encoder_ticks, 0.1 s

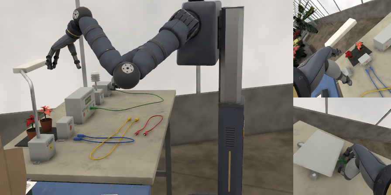R joints 62 39 -88 55 44 -61 125, 661 -424 26, 28 16 -94, 11 -98 -14, 1, tips 17 35 105, 19 57 108, 6 45 62, -10 43 55, -22 42 51. L joints 40 52 -11 113 52 -99 25, 527 352 337, 0 0 -100, -100 0 0, 96, tips 15 12 123, 21 -106 124, 4 -106 125, -13 -107 122, -28 -104 102. Torso joints 777. Base. Camera -196 1575 571, 29 -92 -27, -96 -29 -4
2757,2496,1047,2674,2546,1352,3471,1,17,35,105,19,57,108,6,45,62,-10,43,55,-22,42,51,2501,2638,1928,3337,2643,921,2331,96,15,12,123,21,-106,124,4,-106,125,-13,-107,122,-28,-104,102,777,0,0,2048

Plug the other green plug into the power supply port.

2759,2488,1048,2663,2549,1355,3465,1,20,48,98,22,43,100,6,45,63,-10,43,56,-21,41,51,2503,2637,1926,3334,2642,922,2330,96,15,12,123,21,-106,124,4,-106,125,-13,-107,122,-28,-104,102,777,0,0,2048
